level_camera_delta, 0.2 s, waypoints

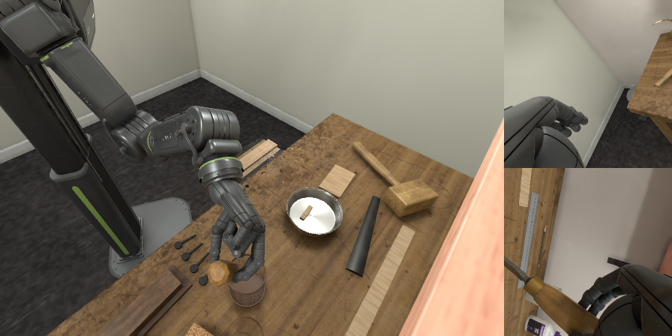R -32 349 140, -35 52 -78, 91 0 -41, 22, tips 14 23 104, 20 57 105, 6 58 105, -8 35 47, -19 35 42. L -114 50 809, 0 100 0, -95 0 -31, 81, tips 13 10 103, 18 -89 104, 3 -90 105, -11 -90 102, -24 -88 86. Camera 1518, 0 73 68, 100 -1 0

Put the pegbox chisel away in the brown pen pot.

R501511502500500500485t504530487i498483495m499485494r500499501l500500500 L500500500500500500500
